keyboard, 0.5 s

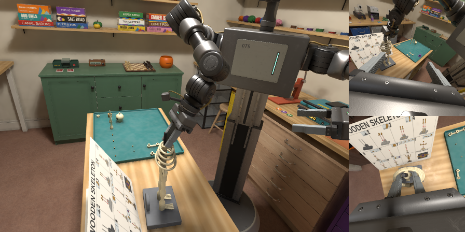R 7 402 598, -45 88 -14, -30 0 95, 28. L 383 259 538, -80 28 54, 56 -1 83, 110. Base. Camera 726, 3 45 89, 100 -8 0

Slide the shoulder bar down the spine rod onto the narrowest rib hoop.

R> a27 r48 w29 q1 l1
